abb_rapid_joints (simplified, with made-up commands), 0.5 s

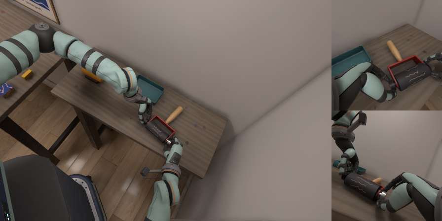R joints 42 27 -35 92 56 -33 28, 579 8 845, 19 63 -75, 80 35 50, 14, tips 14 21 104, 14 57 106, 6 38 52. L joints 64 58 -59 103 88 -72 119, 535 129 845, -19 -64 -75, -79 -35 50, 14, tips 12 -21 104, 13 -57 105, 6 -37 53. Torso joints 202. Base. Camera 348 -158 1616, 32 34 -89, 89 -44 15
T_ROB_R: MoveAbsJ [41.7,27.0,-34.9,92.4,55.6,-33.4,28.4], v10, fine, tool0;
T_ROB_R: g_MoveTo 13.7;
T_ROB_R: Set_thumb [14.3,21.1,104.1];
T_ROB_R: Set_index [14.2,57.2,105.8];
T_ROB_R: Set_middle [5.5,37.5,52.4];
T_ROB_L: MoveAbsJ [64.0,58.3,-59.0,103.2,87.9,-72.3,119.3], v10, fine, tool0;
T_ROB_L: g_MoveTo 14.1;
T_ROB_L: Set_thumb [12.3,-20.6,104.3];
T_ROB_L: Set_index [13.3,-57.5,104.7];
T_ROB_L: Set_middle [5.5,-37.2,53.0];
Set_torso [202.1];
Set_base [0.0,0.0,0.0];

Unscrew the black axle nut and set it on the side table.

T_ROB_R: MoveAbsJ [69.2,24.0,-42.2,66.4,94.6,-84.3,57.7], v300, fine, tool0;
T_ROB_R: g_MoveTo 18.4;
T_ROB_R: Set_thumb [12.8,19.7,104.2];
T_ROB_R: Set_index [12.6,60.0,105.1];
T_ROB_R: Set_middle [5.5,36.9,62.6];
T_ROB_L: MoveAbsJ [52.0,54.0,-64.8,122.7,20.6,-85.8,143.3], v200, fine, tool0;
T_ROB_L: g_MoveTo 19.4;
T_ROB_L: Set_thumb [12.3,-19.2,104.3];
T_ROB_L: Set_index [12.3,-60.8,104.7];
T_ROB_L: Set_middle [5.5,-36.5,62.7];
